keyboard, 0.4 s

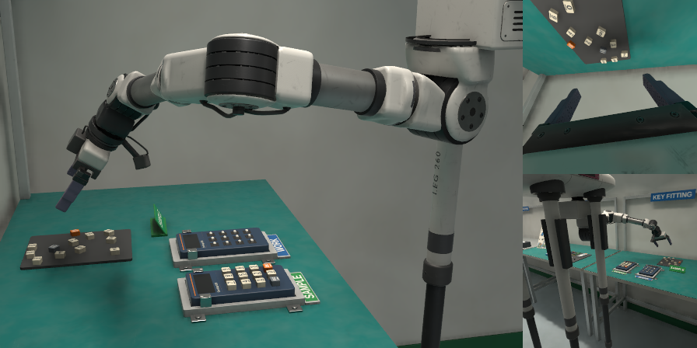R -363 354 1175, -59 79 16, 8 26 -96, 110. Base. Camera 508, 0 27 96, 100 0 0

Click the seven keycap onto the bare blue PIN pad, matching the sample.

> d22 f18 s1 k10 e1 l6
